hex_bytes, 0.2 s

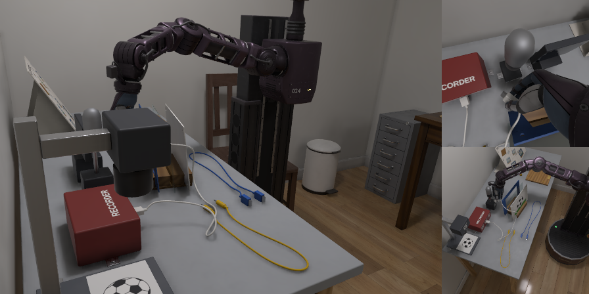R -211 290 809, 45 78 -43, -75 60 29, 9, tips 14 28 106, 18 50 106, 3 48 106, -10 46 102, -23 43 92. Base. Camera 445, 1 35 94, 100 -4 0

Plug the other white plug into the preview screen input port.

6E89777089908D4999FFF800800800800800800800800800800800800800800800800800800
